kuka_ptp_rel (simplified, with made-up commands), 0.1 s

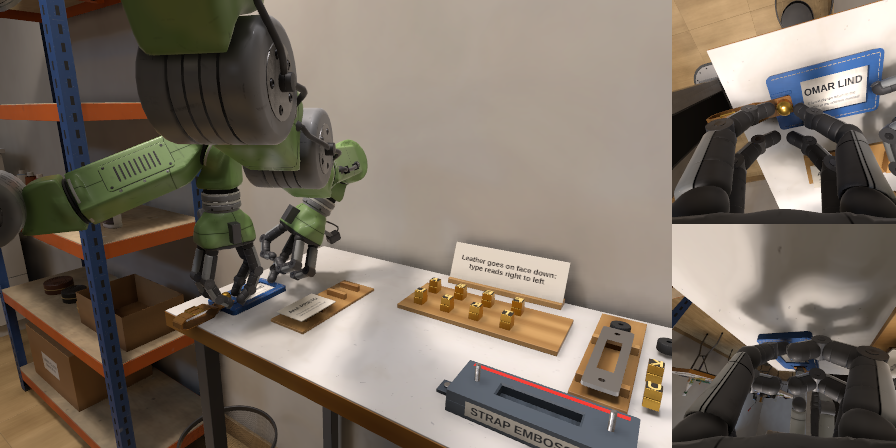R joints -25 23 31 32 159 135 -99, 431 93 22, -50 29 -82, -28 -95 -16, 0, tips 0 0 147, 18 11 109, -18 11 108, -18 -11 109. L joints -27 -36 46 100 126 141 -42, 316 79 30, 1 0 -100, 97 -25 1, 20, tips 19 18 147, 18 -18 147, -18 -11 145, -18 11 145. Torso joints 723. Base. Camera -102 -476 336, 76 59 -27, 61 -79 -1

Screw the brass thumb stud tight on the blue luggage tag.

L: PTP_REL {A1 0.20, A2 1.84, A3 -1.68, A4 0.54, A5 -1.23, A6 1.47, A7 10.21}
L: GRIP(25.6)
L: SET_middle({middle_x 0.0, middle_y -2.1, middle_z 0.0})
L: SET_ring({ring_x 0.0, ring_y 1.9, ring_z 0.0})
